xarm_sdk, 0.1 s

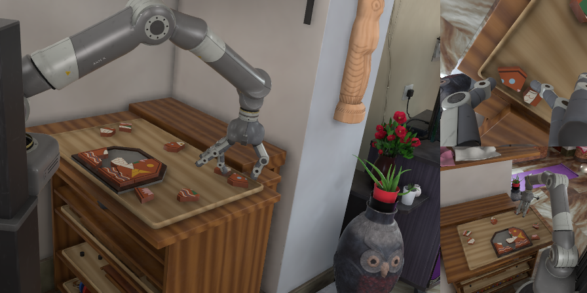R 394 -578 52, 1 3 -100, 13 99 3, 71, tips 0 -49 176, 30 124 157, 0 46 178, -30 123 158. Base. Camera -999 -486 706, 92 -2 -38, 3 -99 10
arm.set_servo_cartesian([394.0, -578.4, 51.8, 178.0, 0.2, 172.3])
arm.set_gripper_position(397)
arm.move_thumb(0.0, -48.5, 176.0)
arm.move_index(30.3, 124.4, 157.3)
arm.move_middle(0.0, 45.9, 178.5)
arm.move_ring(-30.3, 123.3, 158.3)
base.move(0.0, 0.0, 0.0)

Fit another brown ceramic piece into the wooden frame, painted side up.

arm.set_servo_cartesian([394.1, -578.5, 40.6, 178.0, 0.2, 172.3])
arm.set_gripper_position(343)
arm.move_thumb(0.0, -43.5, 176.0)
arm.move_index(30.3, 123.9, 157.4)
arm.move_middle(0.0, 40.9, 178.5)
arm.move_ring(-30.3, 125.4, 156.9)
